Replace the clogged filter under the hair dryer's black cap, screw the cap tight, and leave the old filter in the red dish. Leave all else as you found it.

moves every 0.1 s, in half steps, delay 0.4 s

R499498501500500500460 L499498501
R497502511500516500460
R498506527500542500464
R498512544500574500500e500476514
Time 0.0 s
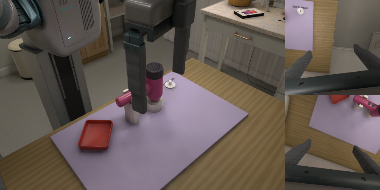C539 R506568338500600500557500582128e422515341 L591559447500600500557500582128e549508520

R498516561500600500500e501466521 L497498503
R499520571500616500500e501462524
R499522576500620500500e505466525
R498524578500622500500e507466527
R497524579500624500500e511462531
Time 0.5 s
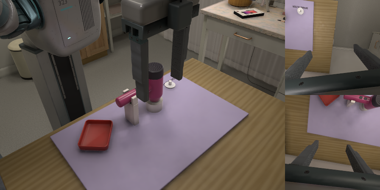C539 R506570342500600500578500563084e422513342 L591559447500600500557500582128e549508520

R498524581500626500500e512458535
R498524581501628499500e515456541
R498524583501628499500e519454548
R498526583501630499500e522450554
R498526583500632500500e528448562
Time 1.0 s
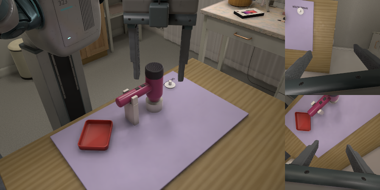C539 R506575357500600499599500488084e421504348 L591559447500600500557500582128e549508520

R499526585500632500500e531446571
R498526586500632500500e533444582
R498526586501632499500e535444592
R498526583501634499500
R498524578500634500500
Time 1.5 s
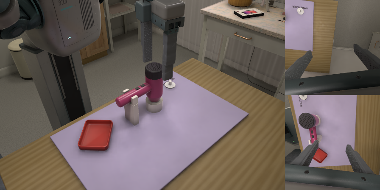C539 R506581376500600500538500408084e425493359 L591559447500600500557500582128e549508520

R498522572500634500500
R498520564500634500500
R498516555499630499500e528476579
R497512542499614499500e522488551
R497508531500590500500e517496528
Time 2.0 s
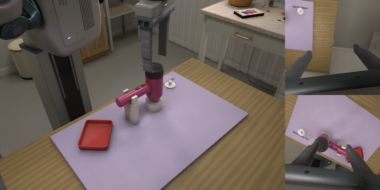C539 R506587392500600500452500412084e431481379 L591559447500600500557500582128e549508519

R496506518501556499500e513500513
hold
hold
R497498500500502500500
hold
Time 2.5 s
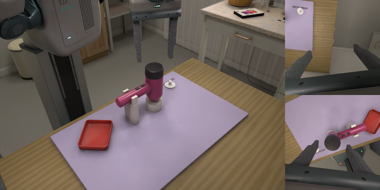C539 R506590404500600500401500487084e436475396 L591559447500600500557500582128e549508519

R497498500500500500488
R497512500
R497536500e523520483
R496552499e531528478
R497558497e534530475
